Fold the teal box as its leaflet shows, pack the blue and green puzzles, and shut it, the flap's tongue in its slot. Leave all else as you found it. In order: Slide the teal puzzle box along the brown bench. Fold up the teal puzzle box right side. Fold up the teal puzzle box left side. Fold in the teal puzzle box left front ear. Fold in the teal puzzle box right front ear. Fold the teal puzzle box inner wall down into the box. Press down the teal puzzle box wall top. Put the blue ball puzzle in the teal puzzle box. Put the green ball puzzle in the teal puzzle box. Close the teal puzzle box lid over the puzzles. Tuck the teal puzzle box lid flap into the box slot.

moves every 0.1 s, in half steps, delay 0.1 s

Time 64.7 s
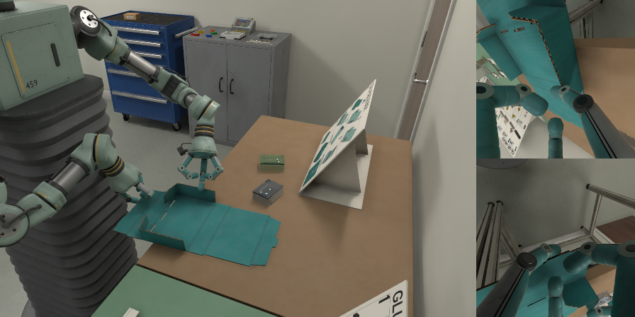C532 R434670471536591522578458546010t500500646i517509608m483510609e375633402 L479654466495574433506567574010t500500647i516490608m484490608e448615567

R506454502501484498500
R508454501501482498500t500501500
R511452499501482498500
R513454500503482499500
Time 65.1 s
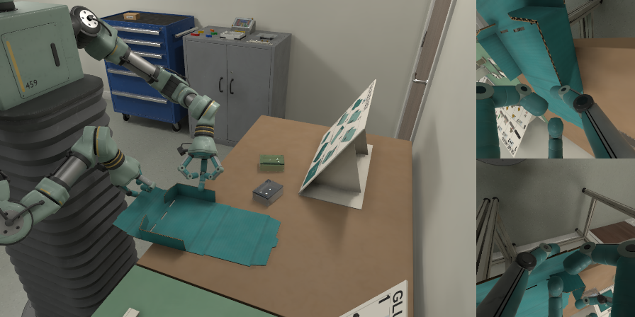C532 R435663472535590525574457553011t500498647i517509608m483510609e379630400 L480654466495574433506567574010t500500647i516490608m484490608e448615567

R517454499503482499500t500503499
R520456498503484499500t500504498
R524456497503482499500t500505498
R527458494503482499500t500506497
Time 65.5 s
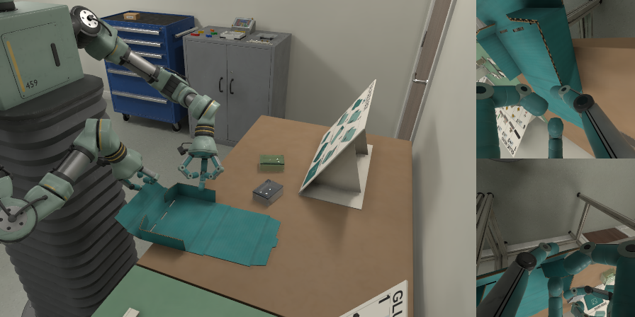C532 R437656472533590529568456559012t500497648i517509608m483510609e384626397 L480654467496574433506567574010t500500647i516490608m484490608e448615567

R532460493501482498500t500506497
R533464490501484498500t500506497
R535468490501484498500
R537470491503482499500
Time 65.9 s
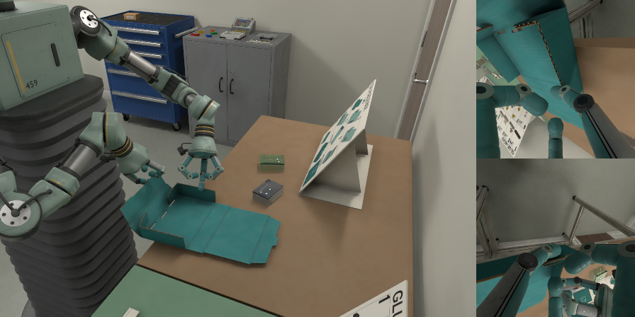C532 R442651470531590532561455565010t500500647i517509608m483510609e390621395 L480654466495574433506567574010t500500647i516490608m484490608e448615567

R539474490503482499500
R540476488503482499500t500504498
R540482486503482499500 Lt500519507
R543484485503482499500t500503498
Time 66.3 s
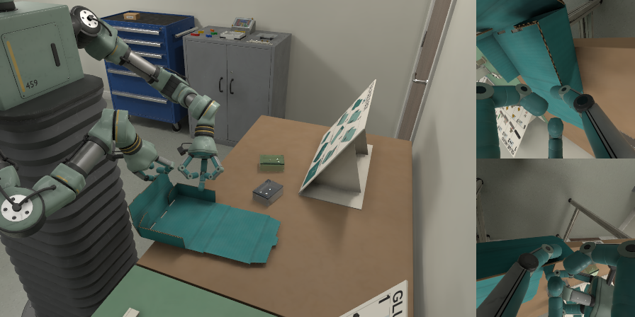C532 R448647469528589536554454571011t500501646i517509608m483510609e394616393 L480654466495574433506567574010t500500647i516490608m484490608e448615567

R543488485501482498500t500502498
R543490485500482500500
R542496482498478499500t500501499
R543500478497474501500
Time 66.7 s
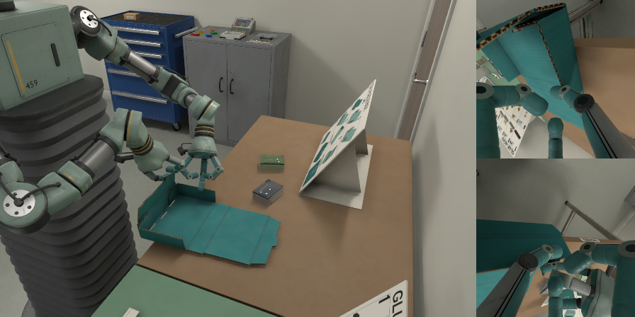C532 R455645467524589540546454576011t500502645i517509608m483510609e397613392 L480654466495574433506567574010t500500646i516490608m484490608e448615567

R541508478497472501500t500499500
R539514477497472501500
R536522480499478504500t500499501 Lt500520508
R529526482500484506500e515500520
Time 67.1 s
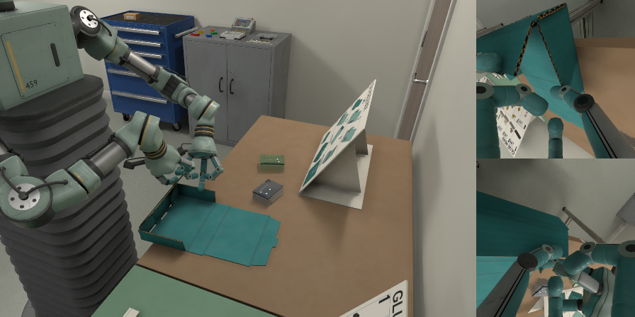C532 R461646464516589542534455582012t500503644i517509608m483510609e401610393 L479654466495574433506567574010t500500646i516490608m484490608e448615567

R513522487500492506500t500497502
R494514494t500496502
R479508499498500499500t500494503
R472506503t500493504
